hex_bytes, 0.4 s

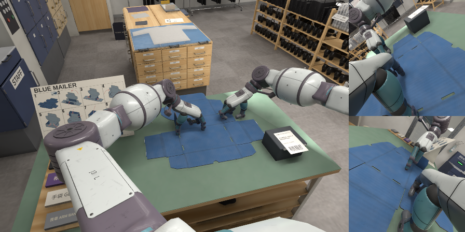R 260 713 833, -12 99 -3, -97 -12 -21, 26, tips 25 26 133, 25 90 135, 9 54 93. L 52 694 738, -1 100 0, -98 -1 -22, 68, tips 21 1 153, 21 -120 154, 8 -54 93. Base. Camera 1535, -2 64 77, 100 3 0

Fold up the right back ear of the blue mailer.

7D78A680F800800800C747F87F27F98008008008008008008008008008008008006BB7FD81880480381680E8008008008007FF7FD
